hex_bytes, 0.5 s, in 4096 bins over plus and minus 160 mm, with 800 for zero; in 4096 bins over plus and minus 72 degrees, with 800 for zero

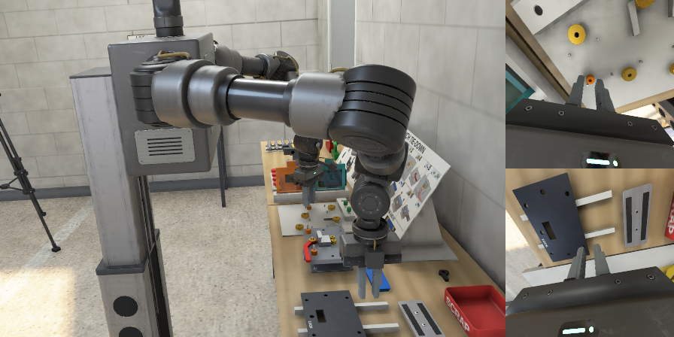R 203 542 793, 0 100 0, 100 0 1, 16. L 155 609 1426, -1 100 0, -63 0 -78, 22. Base. Camera 637, -2 32 95, 100 6 0

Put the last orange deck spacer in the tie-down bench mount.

800800800800800800DA2805805876800800800CDC800800800
